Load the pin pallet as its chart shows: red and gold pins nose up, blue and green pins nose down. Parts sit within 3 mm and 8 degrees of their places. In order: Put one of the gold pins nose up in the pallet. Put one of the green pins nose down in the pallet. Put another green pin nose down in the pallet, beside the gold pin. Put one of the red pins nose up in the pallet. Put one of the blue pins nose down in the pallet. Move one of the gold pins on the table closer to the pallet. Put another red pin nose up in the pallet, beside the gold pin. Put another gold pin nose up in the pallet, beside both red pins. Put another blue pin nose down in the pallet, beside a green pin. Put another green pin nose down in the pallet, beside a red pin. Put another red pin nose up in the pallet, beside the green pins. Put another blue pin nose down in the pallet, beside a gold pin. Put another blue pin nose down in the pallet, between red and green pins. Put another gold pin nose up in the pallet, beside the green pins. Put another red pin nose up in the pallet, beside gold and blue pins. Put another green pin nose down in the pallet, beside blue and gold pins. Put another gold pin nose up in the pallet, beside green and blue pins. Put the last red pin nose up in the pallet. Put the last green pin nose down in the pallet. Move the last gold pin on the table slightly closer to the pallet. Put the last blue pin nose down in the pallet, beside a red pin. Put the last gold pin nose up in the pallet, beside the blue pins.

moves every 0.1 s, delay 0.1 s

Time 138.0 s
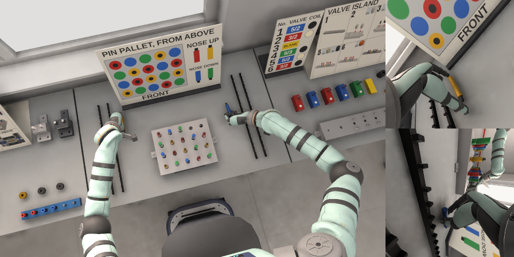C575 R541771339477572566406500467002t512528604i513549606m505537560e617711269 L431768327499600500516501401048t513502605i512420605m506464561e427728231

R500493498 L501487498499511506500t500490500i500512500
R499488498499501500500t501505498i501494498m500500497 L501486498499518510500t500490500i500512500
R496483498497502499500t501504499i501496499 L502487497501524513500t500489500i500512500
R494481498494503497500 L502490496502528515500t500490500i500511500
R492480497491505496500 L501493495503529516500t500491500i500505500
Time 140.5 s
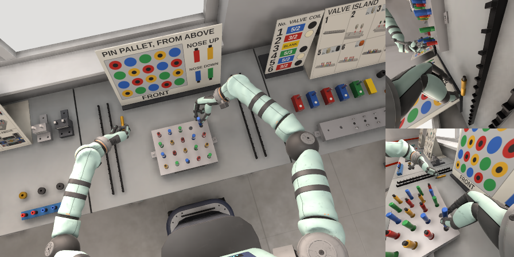C575 R509752327477569432417522551003t513527605i513549605m506537557e582699289 L432764324486564576402500482013t513479604i513443605m505464562e407720217

hold
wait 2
R502498498
L501498500
hold
L501498499
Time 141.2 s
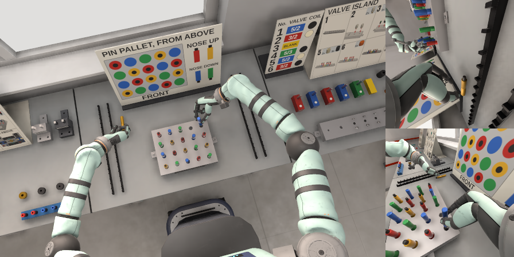C575 R509752327477570432417522551003t513527605i513549605m506537557e582699289 L432764324486564576402500482013t513479604i513443605m505464562e407720217

hold
hold
R501502499 L502506499
R502506498 L502513499
R503507497 L502512499
R504506497 L501509498t500497500i500501500
